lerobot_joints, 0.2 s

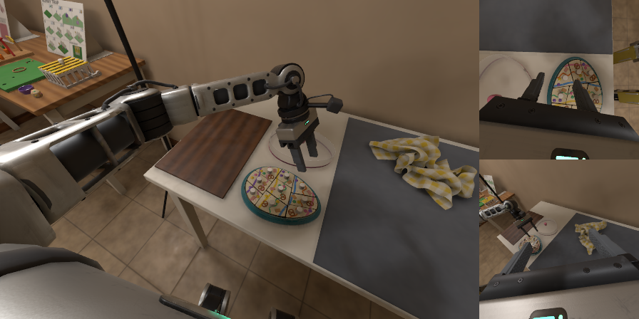R joints -15 60 72 120 -70 90 -15, 325 -406 385, 75 49 -44, 54 -84 0, 110. L joints 72 13 -75 72 -85 78 -59, 467 -55 109, -20 -46 -86, -92 39 0, 56. Torso joints 406. Base. Head 17 49. Camera 114 22 476, 62 19 -76, 29 -96 0
{"right_j1.pos": -14.6, "right_j2.pos": 59.7, "right_j3.pos": 72.4, "right_j4.pos": 119.5, "right_j5.pos": -69.7, "right_j6.pos": 90.2, "right_j7.pos": -15.3, "right_grip.pos": 100, "left_j1.pos": 72.1, "left_j2.pos": 12.8, "left_j3.pos": -75.0, "left_j4.pos": 71.9, "left_j5.pos": -84.5, "left_j6.pos": 78.1, "left_j7.pos": -58.9, "left_grip.pos": 51, "t1.pos": 406.4, "forward.pos": 0.0, "left.pos": 0.0, "turn_left.pos": 0.0, "pan.pos": 16.9, "tilt.pos": 49.3}

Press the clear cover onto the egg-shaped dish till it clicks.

{"right_j1.pos": -14.6, "right_j2.pos": 59.7, "right_j3.pos": 72.4, "right_j4.pos": 119.5, "right_j5.pos": -69.7, "right_j6.pos": 90.2, "right_j7.pos": -15.3, "right_grip.pos": 100, "left_j1.pos": 70.6, "left_j2.pos": 12.9, "left_j3.pos": -72.5, "left_j4.pos": 66.7, "left_j5.pos": -83.3, "left_j6.pos": 74.2, "left_j7.pos": -58.3, "left_grip.pos": 51, "t1.pos": 406.3, "forward.pos": 0.0, "left.pos": 0.0, "turn_left.pos": 0.0, "pan.pos": 16.8, "tilt.pos": 49.3}
